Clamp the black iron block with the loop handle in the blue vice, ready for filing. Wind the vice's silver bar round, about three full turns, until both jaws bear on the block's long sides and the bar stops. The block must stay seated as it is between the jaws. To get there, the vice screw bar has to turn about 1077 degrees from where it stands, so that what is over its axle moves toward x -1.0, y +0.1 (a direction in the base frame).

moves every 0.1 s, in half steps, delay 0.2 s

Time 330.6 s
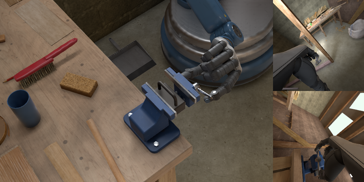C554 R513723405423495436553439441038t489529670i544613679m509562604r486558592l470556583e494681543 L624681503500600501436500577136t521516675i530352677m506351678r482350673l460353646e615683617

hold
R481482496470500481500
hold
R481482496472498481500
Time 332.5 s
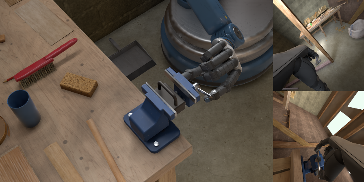C554 R513723405423494436551435444038t489528670i544613679m509562604r486558592l470556583e495681542 L624681503500600501436500577136t521516675i530352677m506351678r482350673l460353646e615683617

R485482496472500481500
hold
hold
R484482498472498481500
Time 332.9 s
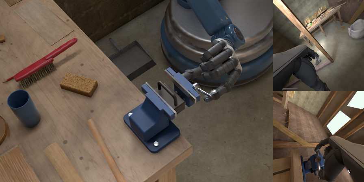C554 R513723405423494437551434444038t489528670i544612679m509562604r486558592l470556583e496681541 L624681503500600501436500577136t521516675i530352677m506351678r482350673l460353646e615683617

hold
hold
hold
R486484498472498481500
hold
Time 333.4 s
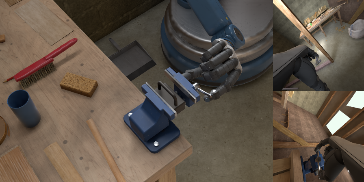C554 R513723405423494437551434445038t489528670i544612679m509562604r486558592l470556583e496681541 L624681503500600501436500577136t521516675i530352677m506351678r482350673l460353646e615683617

hold
R486482498472498481500
hold
hold
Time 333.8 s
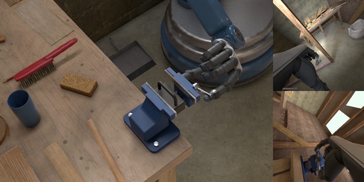C554 R513723405423494437550433445038t489528670i544612679m509562604r486558592l470556583e496681541 L624681503500600501436500577136t521516675i530352677m506351678r482350673l460353646e615683617

R484484498472498481500
hold
hold
R486482498472498481500
